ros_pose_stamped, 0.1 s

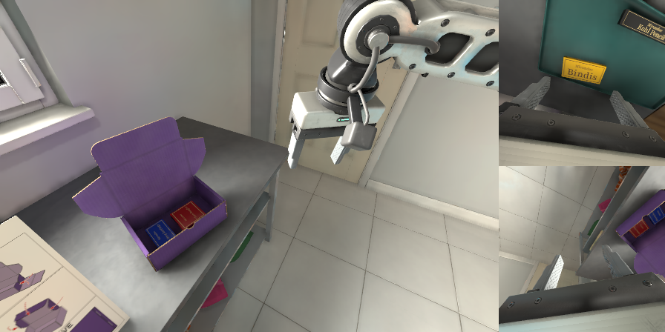R 403 -175 327, 21 0 -98, 0 100 0, 70. L 386 648 94, 6 13 -99, -88 47 1, 108. Base. Head -9 40. Camera 124 -14 561, 76 -12 -64, -16 -99 0
right_pose: {position: {x: 0.4030, y: -0.1750, z: 0.3272}, orientation: {x: 0.001, y: 0.994, z: -0.001, w: 0.106}}
right_gripper: {position: 0.0704}
left_pose: {position: {x: 0.3858, y: 0.6479, z: 0.0944}, orientation: {x: -0.514, y: 0.855, z: 0.040, w: 0.060}}
left_gripper: {position: 0.1078}
base: {forward: 0.0000, left: 0.0000, turn_left: 0.000}
head: {pan: -0.158, tilt: 0.696}

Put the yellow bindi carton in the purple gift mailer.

right_pose: {position: {x: 0.4030, y: -0.1748, z: 0.3271}, orientation: {x: 0.001, y: 0.994, z: -0.001, w: 0.106}}
left_pose: {position: {x: 0.3858, y: 0.6479, z: 0.0744}, orientation: {x: -0.514, y: 0.855, z: 0.040, w: 0.059}}
